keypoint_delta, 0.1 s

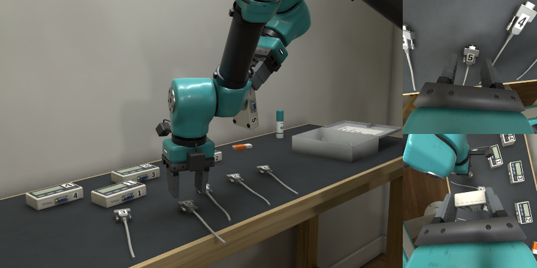R 89 104 1039, -60 70 -39, -62 -10 78, 59. L -37 315 937, -7 99 15, 91 0 41, 49. Camera 369, -1 21 98, 100 2 0

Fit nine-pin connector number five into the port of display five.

R500500500493499508506501492 L501514501
